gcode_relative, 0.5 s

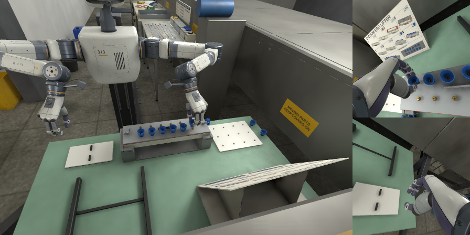R 486 -207 165, -1 1 -100, 92 -38 -1, 26, tips 15 27 125, 24 67 125, 6 68 125, -10 40 66, -21 39 60. L 535 337 162, 0 0 -100, -94 -35 0, 18, tips 14 -30 123, 23 -64 125, 6 -63 124, -10 -43 56, -22 -41 51. Base. Camera 1085 97 690, -73 21 -65, 24 97 5

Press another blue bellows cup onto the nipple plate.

T1 G91 G1 X0.0 Y0.0 Z0.0 A0.0 B0.0 C0.0 S26.4
T2 G91 G1 X1.2 Y4.2 Z-7.5 A0.0 B0.0 C0.0 S3.0
T2 M100 (thumb) 1.6 -4.6 -3.8
T2 M100 (index) 0.2 1.6 -1.2
T2 M100 (middle) -0.6 2.4 -1.0
